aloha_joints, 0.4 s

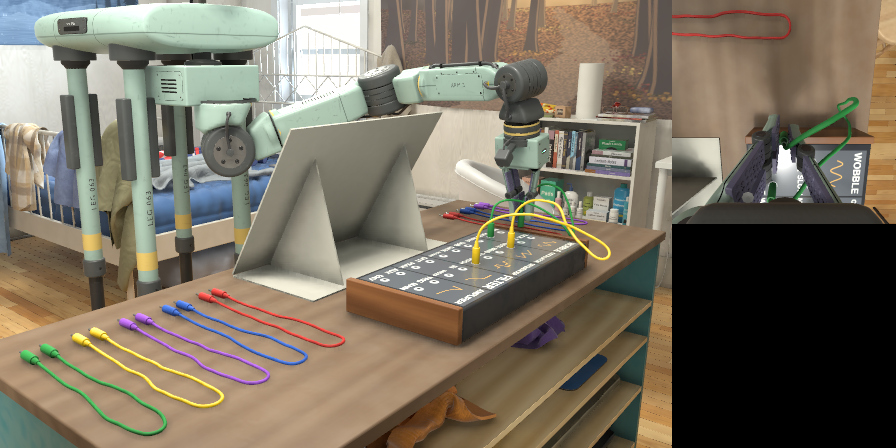R joints -55 110 94 72 -100 -95 -105, 804 232 86, 0 18 -98, 100 0 0, 11. Torso joints 600. Base. Camera 1338 -928 368, -64 73 -24, 76 65 0
[-0.959, 1.918, 1.639, 1.249, -1.747, -1.664, -1.839, 0.09, 0.600, 0.000, 0.000, 0.000]

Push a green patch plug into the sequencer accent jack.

[-0.939, 1.978, 1.628, 1.178, -1.800, -1.712, -1.793, 0.05, 0.601, 0.000, 0.000, 0.000]
